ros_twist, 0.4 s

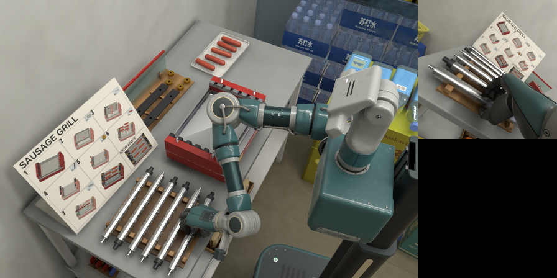R 419 118 29, 26 -3 -96, 95 -14 26, 33, tips 15 23 124, 21 71 125, 4 71 125, -12 72 121, -27 73 109. Base. Camera 214 621 1196, 18 -58 -79, -95 -30 1

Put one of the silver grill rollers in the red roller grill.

twist: {linear: {x: 0.000, y: 0.000, z: 0.000}, angular: {x: 0.00, y: 0.00, z: 0.00}}
gripper: {position: 0.019}
thumb: {thumb_x: 0.002, thumb_y: 0.032, thumb_z: -0.004}
index: {index_x: 0.000, index_y: -0.016, index_z: -0.002}
middle: {middle_x: 0.000, middle_y: -0.008, middle_z: 0.000}
ring: {ring_x: 0.000, ring_y: -0.021, ring_z: 0.000}
little: {little_x: 0.000, little_y: -0.018, little_z: 0.000}
cmd_vel: {linear: {x: 0.000, y: 0.000}, angular: {z: 0.000}}
